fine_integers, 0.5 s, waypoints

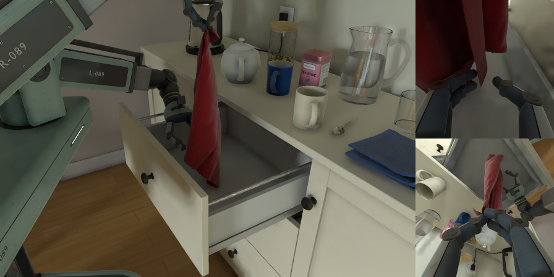R 467 281 1077, 21 22 -95, -95 29 -14, 0, tips 0 -4 146, 12 7 148, -12 11 146. L 413 313 716, 31 -77 -56, -93 -38 0, 25, tips 0 22 145, 12 -21 147, -12 -21 147. Camera 436 -549 1225, 3 87 -50, 100 -4 0
46745,28135,107726,-17014,22612,743,0,0,-364,14624,1152,715,14772,-1151,1126,14634,41276,31283,71556,19801,-13322,10556,2548,0,2184,14548,1152,-2075,14701,-1151,-2075,14701

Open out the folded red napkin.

46741,28149,107734,-17015,22609,745,1,0,238,14361,1151,64,14499,-1151,947,14595,41410,30947,71552,19797,-13314,10567,2567,0,2165,14543,1152,-2087,14695,-1152,-2087,14695
